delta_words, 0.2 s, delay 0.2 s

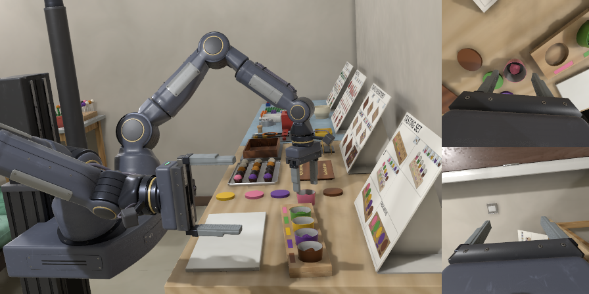R -8 260 762, 96 0 -28, 0 100 0, 110. L 210 455 1383, 0 100 0, -73 0 -68, 72. Base. Camera 520, -2 22 97, 100 9 0

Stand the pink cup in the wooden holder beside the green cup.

R right 0 L down 3 away 2 tipaway 0 B500500500
